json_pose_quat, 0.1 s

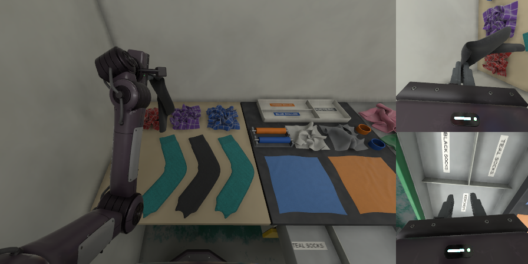R 85 -505 862, 3 -17 -98, 98 18 0, 36. L 666 170 1161, 82 -9 -57, -55 16 -82, 4. Base. Head 0 49. Camera 131 -2 1466, 66 0 -75, 0 -100 0
{"right": {"position": [0.085, -0.505, 0.862], "rotation": [0.066, 0.639, 0.765, -0.056], "gripper": 0.036}, "left": {"position": [0.666, 0.170, 1.161], "rotation": [0.326, -0.560, 0.686, -0.330], "gripper": 0.004}, "base": [0.000, 0.000, 0.000], "head": [0.001, 0.849]}

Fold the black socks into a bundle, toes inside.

{"left": {"position": [0.678, 0.141, 1.159], "rotation": [0.327, -0.559, 0.686, -0.331]}}
